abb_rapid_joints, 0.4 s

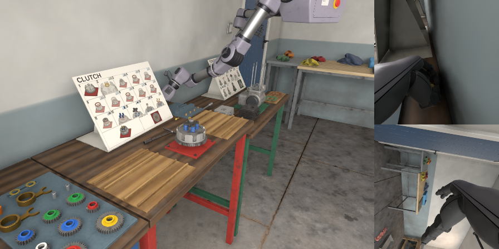R joints 71 -4 17 104 97 -152, 643 -365 338, -59 -67 -45, 68 -71 16, 96, tips 15 -12 123, 26 105 124, 5 106 125, -16 106 122, -40 102 103. L joints 12 23 46 -24 -55 145, 432 629 -1, 47 22 -86, 55 -83 9, 0, tips 15 -36 108, 21 -51 110, 5 -44 67, -12 -41 60, -27 -39 54. Torso joints 599. Base. Camera -841 1226 492, 77 -49 -40, -53 -85 2
T_ROB_R: MoveAbsJ [71.5,-3.9,16.9,104.0,96.6,-152.1], vmax, fine, tool0;
T_ROB_R: g_MoveTo 96.0;
T_ROB_R: Set_thumb [15.0,-12.1,123.1];
T_ROB_R: Set_index [25.9,105.4,124.4];
T_ROB_R: Set_middle [5.0,106.3,125.3];
T_ROB_R: Set_ring [-16.1,106.2,121.7];
T_ROB_R: Set_little [-39.7,102.0,103.2];
T_ROB_L: MoveAbsJ [12.2,22.7,45.9,-24.1,-55.4,144.9], vmax, fine, tool0;
T_ROB_L: g_MoveTo 0.0;
T_ROB_L: Set_thumb [15.2,-36.4,108.3];
T_ROB_L: Set_index [21.2,-50.8,109.7];
T_ROB_L: Set_middle [5.0,-43.5,67.1];
T_ROB_L: Set_ring [-11.5,-41.3,59.9];
T_ROB_L: Set_little [-27.4,-38.9,54.0];
Set_torso [598.9];
Set_base [0.0,0.0,0.0];

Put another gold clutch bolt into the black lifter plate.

T_ROB_R: Set_thumb [15.0,-12.0,123.1];
T_ROB_L: MoveAbsJ [10.9,23.3,49.8,-19.5,-60.0,140.1], vmax, fine, tool0;
T_ROB_L: Set_thumb [15.4,-39.3,107.3];
T_ROB_L: Set_index [21.2,-47.8,107.5];
T_ROB_L: Set_middle [5.0,-43.5,67.0];
T_ROB_L: Set_ring [-11.4,-41.3,59.8];
T_ROB_L: Set_little [-27.2,-39.0,53.9];
Set_base [-0.1,0.0,0.0];
